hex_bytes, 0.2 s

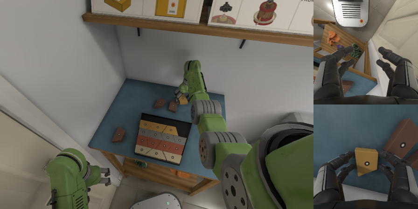R 177 712 604, -5 100 -1, -97 -5 -22, 58, tips 18 -37 147, 18 36 146, -18 38 146, -18 -38 146. L -251 665 105, 0 100 0, -96 0 -27, 58, tips 19 37 146, 18 -37 147, -18 -36 146, -18 37 147. Base. Camera 734, 0 79 62, 100 0 0

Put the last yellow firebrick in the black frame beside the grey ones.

8008008008008008009CF80082080180082D7FF8007E98018008198018008008008008008008A0800800800800800800800800800800800800800800800
